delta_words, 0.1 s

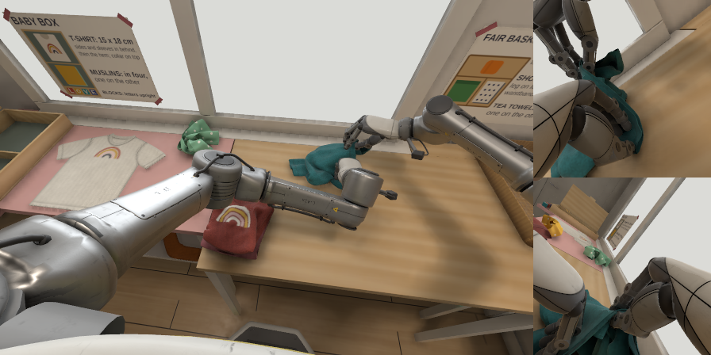R 266 532 551, -42 88 20, -80 -47 38, 0, tips 17 40 135, 25 55 136, 10 58 137, -11 52 132. L 259 624 469, 2 98 20, -13 21 -97, 15, tips 16 -36 134, 25 -67 136, 6 -66 135, -11 -67 131. Base. Head 9 52. Camera 1484, 0 79 62, 100 0 0

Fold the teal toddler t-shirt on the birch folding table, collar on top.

R right 1 down 5 away 5 tipaway 0 close 1t507547474i492473486m496484491r500499499 L down 2 away 2 tipaway 0 open 16t498512500i500492499m500492500r500492500 B500500500
